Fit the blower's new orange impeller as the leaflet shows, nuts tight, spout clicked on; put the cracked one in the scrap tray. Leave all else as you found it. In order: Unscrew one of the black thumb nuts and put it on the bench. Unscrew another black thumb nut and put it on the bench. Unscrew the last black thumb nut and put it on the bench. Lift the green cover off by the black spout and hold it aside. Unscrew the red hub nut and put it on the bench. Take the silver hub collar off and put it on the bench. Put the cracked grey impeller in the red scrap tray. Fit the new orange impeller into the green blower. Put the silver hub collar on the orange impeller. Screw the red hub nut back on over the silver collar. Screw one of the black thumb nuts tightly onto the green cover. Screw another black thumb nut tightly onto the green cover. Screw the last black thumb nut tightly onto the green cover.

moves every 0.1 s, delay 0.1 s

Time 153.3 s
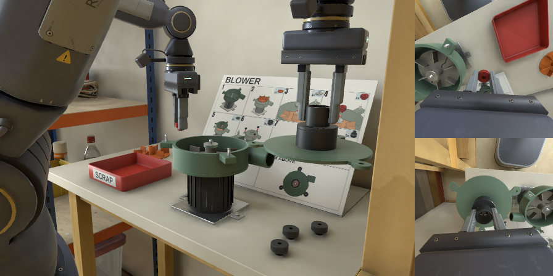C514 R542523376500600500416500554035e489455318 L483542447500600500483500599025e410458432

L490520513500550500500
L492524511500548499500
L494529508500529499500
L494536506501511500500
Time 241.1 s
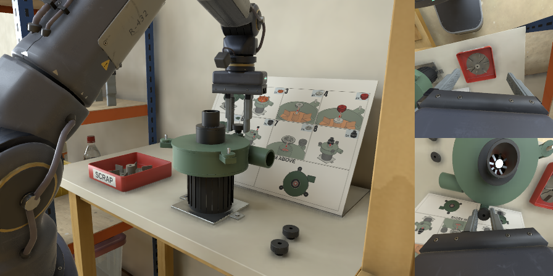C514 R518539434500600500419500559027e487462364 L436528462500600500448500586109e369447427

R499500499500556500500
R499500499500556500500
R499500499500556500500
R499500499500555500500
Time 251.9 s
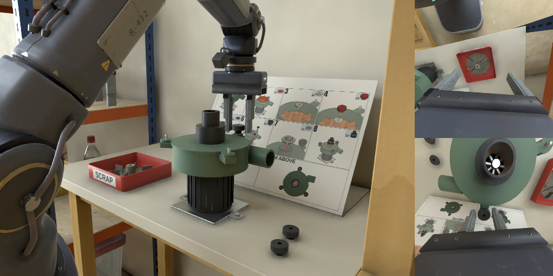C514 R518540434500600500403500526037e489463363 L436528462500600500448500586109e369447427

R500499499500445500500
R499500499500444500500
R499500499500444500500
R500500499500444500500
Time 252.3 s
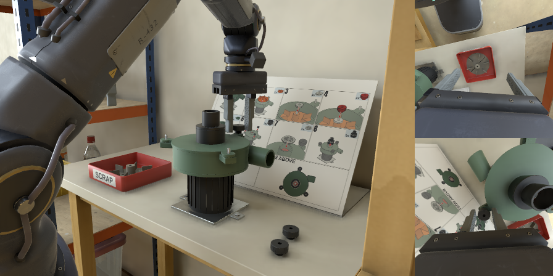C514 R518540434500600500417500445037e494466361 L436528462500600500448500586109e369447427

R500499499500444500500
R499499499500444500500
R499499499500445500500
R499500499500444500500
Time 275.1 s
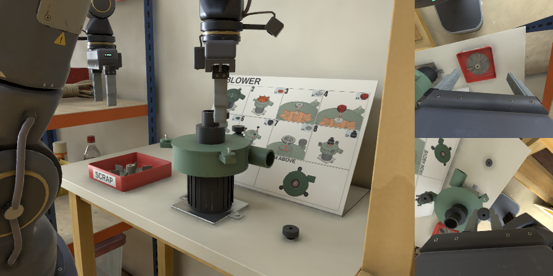C514 R502525399500600500511500401025e480449326 L436528462500600500448500586109e369447427

R463490533500448500500
R463493533500449501500
R464501532500451501500
R467512530501455500500
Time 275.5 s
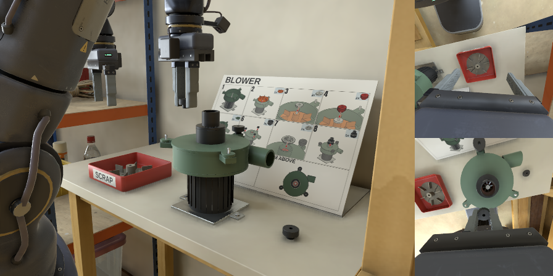C514 R486523414500600499578499438025e484452337 L436528462500600500448500586109e369447427

R475524522501472500500
R485531512
R493526505
R498517500
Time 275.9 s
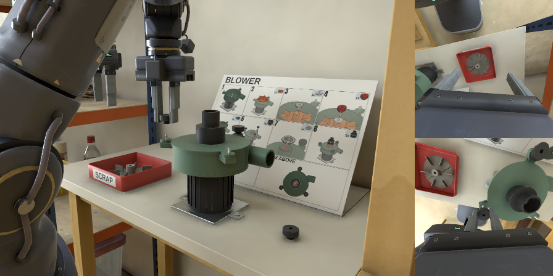C514 R478535422500600499591500459025e487455347 L436528462500600500448500586109e369447427

R500508499
hold
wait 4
R500499498
hold
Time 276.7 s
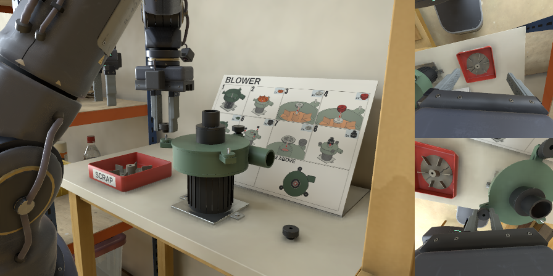C514 R479537422500600500591500458025e487456347 L436528462500600500448500586109e369447427

hold
hold
R500501499
R500502499
R499503499
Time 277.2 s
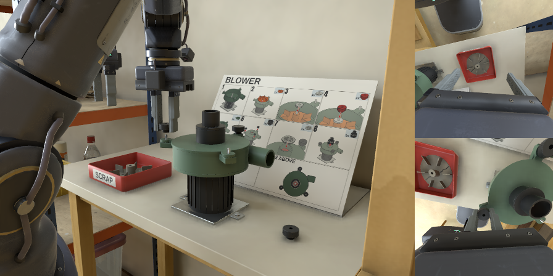C514 R479537421500600500591500458025e487456347 L436528462500600500448500586109e369447427

R499504499
R500505499
R500504499500503500500
R500502499500523500500
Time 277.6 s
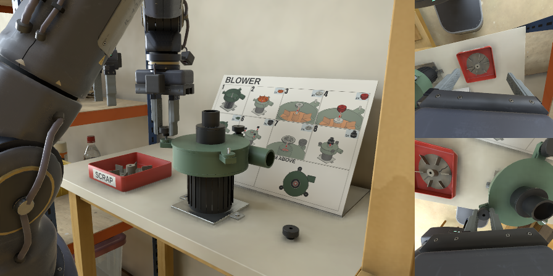C514 R479539421500600500591500458025e487456347 L436528462500600500448500586109e369447427

R500500500501545500500
R500500499501554500500
R500500499500555500500
R500500499500555500500
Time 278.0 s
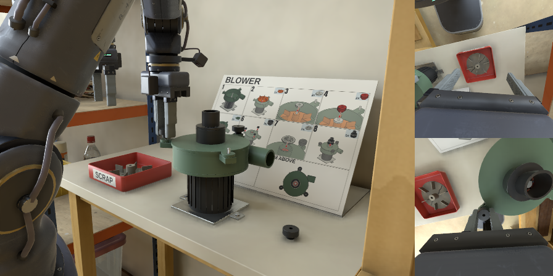C514 R478539421500600500547500412025e483454348 L436528462500600500448500586109e369447427

R500500499500556500500
R501500499500557500500
R501500499500556500500
R501500498500556500500
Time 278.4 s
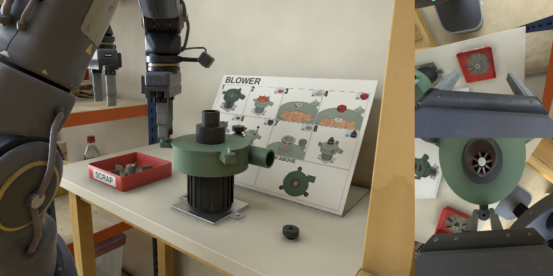C514 R478539421500600500465500406025e478452348 L436528462500600500448500586109e369447427

R500500498500556500500
R500500498500557500500
R500500498500555500500
R500500498500555500500
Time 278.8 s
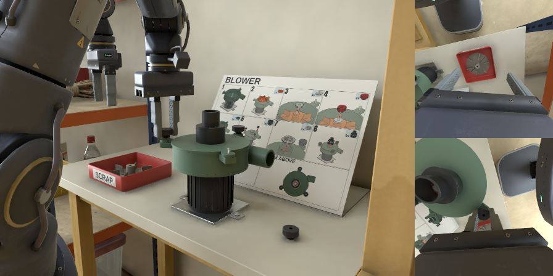C514 R479539422500600500407500465025e474450349 L436528463500600500448500586109e369447427

R500500498500556500500
R500500498500555500500
R499500498500556500500
R499500498500556500500
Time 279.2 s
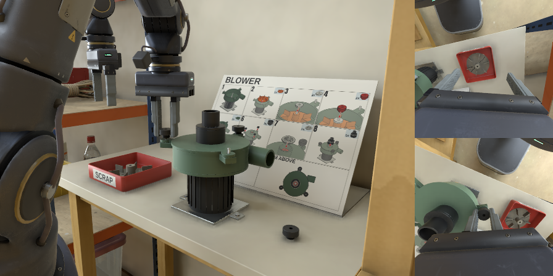C514 R479540422500600500412500547025e468449350 L436528462500600500448500586109e369447427

R499500498500555500500
R499500498500555500500
R499500498500555500500e484498506
R499500498500555500500
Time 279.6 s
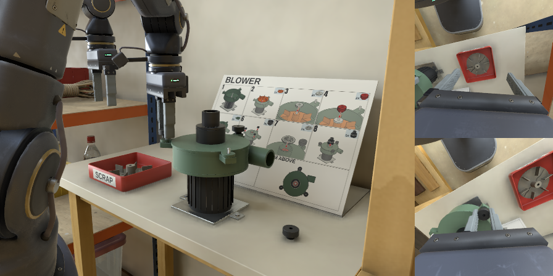C514 R479540421500600500476500597025e462447352 L436528462500600500448500586109e369447427

R499500498500556500500
R499500498500557501500
R499500499500556501500
R499500499500555500500
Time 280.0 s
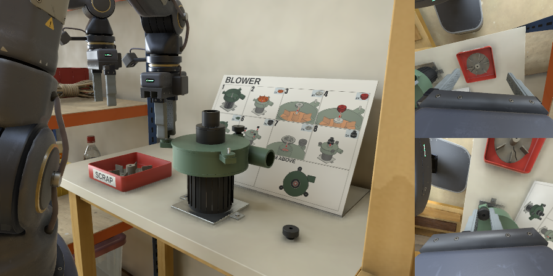C514 R479540421500600500557500582025e456447354 L436528462500600500448500586109e369447427

R499500499500552500500
R499500499500532500500
hold
hold
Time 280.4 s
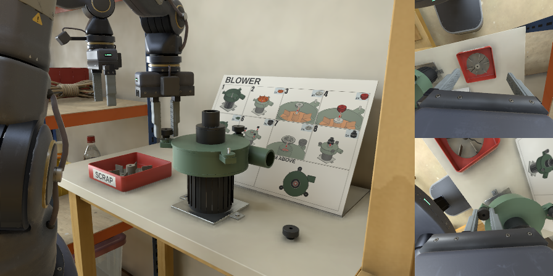C514 R479540421500600500593500535025e451447356 L436528462500600500448500586109e369447427

R499500499500500500500
hold
R499500499500500500511
hold
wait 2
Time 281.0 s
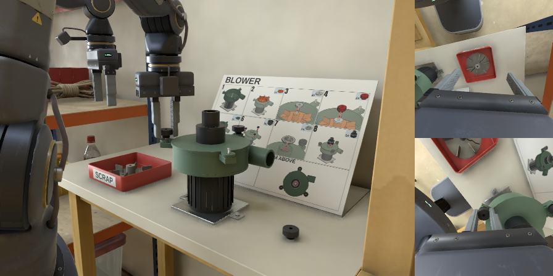C514 R479540421500600500594500535036e451447356 L436528462500600500448500586109e369447427

R500500499500496500500
R500500499500477500500
R500499499500456500500
R500499499500446500500
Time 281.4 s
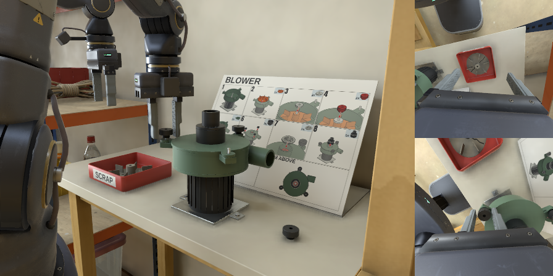C514 R478540421500600500582500557036e454447355 L436528463500600500448500586109e369447427

R500499499500444501500
R500499499500446501500
R500499499501445500500
R500499499500444500500
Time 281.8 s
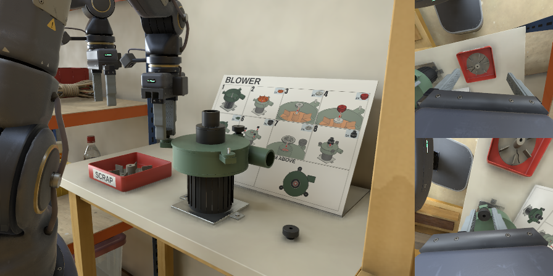C514 R479540421500600500512500599036e462447352 L436528462500600500448500586109e369447427

R500499499500445500500
R500499499500444500500
R500499499500444500500
R499499499500445500500
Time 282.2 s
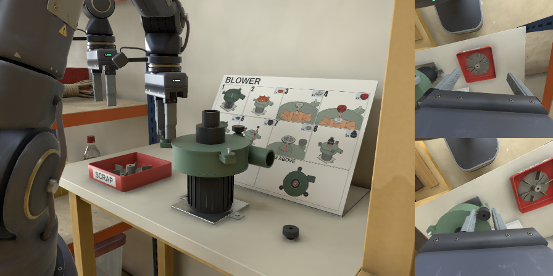C514 R479540421500600500434500575036e468448351 L436528462500600500448500586109e369447427

R499500499500445500500
R500500499500445500500
R500499499500443500500
R500499499500445500500
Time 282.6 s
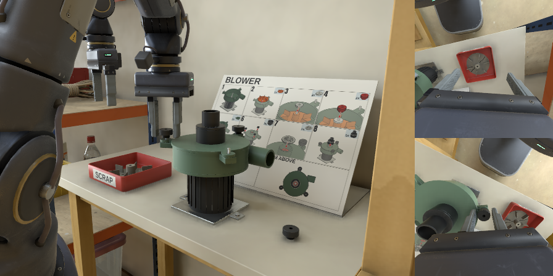C514 R479540421500600500400500501036e473450349 L436528462500600500448500586109e369447427

R499500499500444500500
R499500499500445500500e508503499
R500499499500444500500
R500499499500444500500
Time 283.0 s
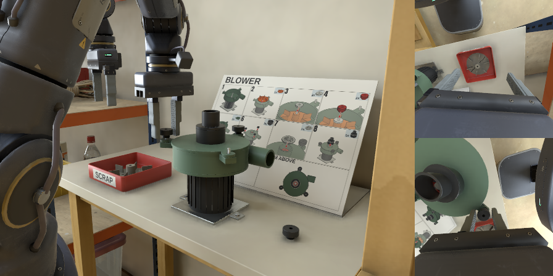C514 R479540421500600500434500425036e477451349 L436528462500600500448500586109e369447427

R500500499500445500500
R499500499500444500500
R499499499500445500500
R500499499500445500500
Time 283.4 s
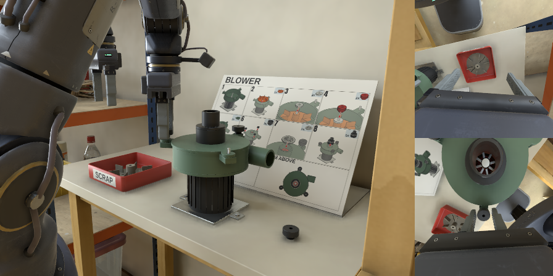C514 R479540421500600500511500401036e482453348 L436528462500600500448500586109e369447427

R500499499501444500500
R500499499501445500500
R499499499500448500464
R499500499500468500500
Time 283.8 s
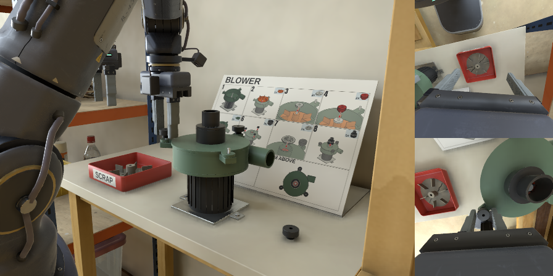C514 R479539421500600500582500442036e488456347 L436528462500600500448500586109e369447427

R500500499500489500500
hold
hold
R500499499
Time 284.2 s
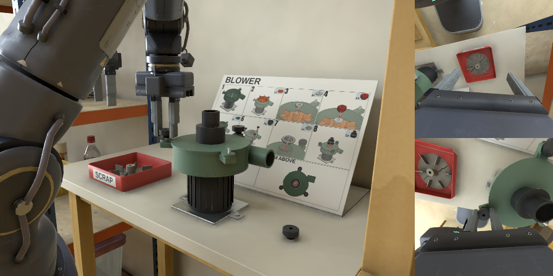C514 R479540421500600500591500459025e488456347 L436528462500600500448500586109e369447427

hold
hold
R500499499500523500500
R500499499500547500500
R500499499500556500500
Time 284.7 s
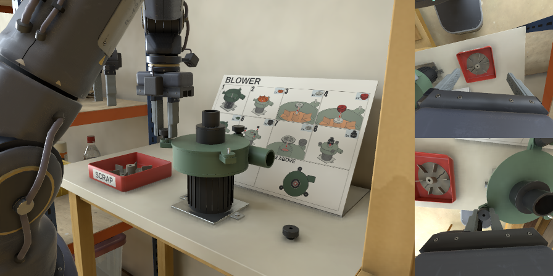C514 R479540421500600500571500430025e486455347 L436528462500600500448500586109e369447427

R500499499500555500500
R500499499500555500500
R500499499500556500500
R500499499500555500500
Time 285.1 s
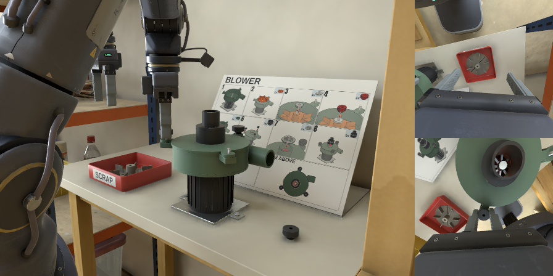C514 R478540421500600500495500400025e481453348 L436528462500600500448500586109e369447427

R500499498500555500500
R500499498500556500500
R500499498500556500500
R500499498500556500500
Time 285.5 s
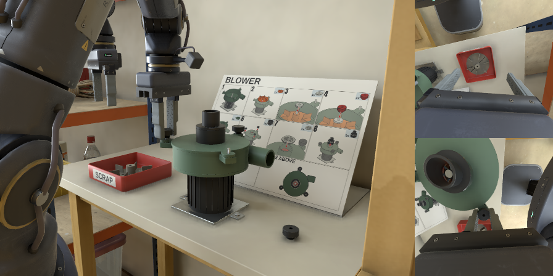C514 R479540421500600500423500437025e476451349 L436528463500600500448500586109e369447427

R500499498500556500500
R500499498500555500500
R500499498500555500500e485496503
R500499498500555500500
